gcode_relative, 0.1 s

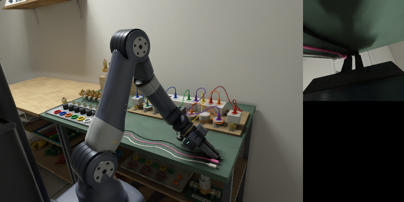R 399 -267 875, 0 -80 -60, 100 -1 1, 11. Base. Camera -235 -432 1362, 77 53 -37, 54 -84 -8

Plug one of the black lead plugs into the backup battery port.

G91 G1 X-0.3 Y-0.6 Z4.9 A0.0 B0.0 C0.0 S0.5
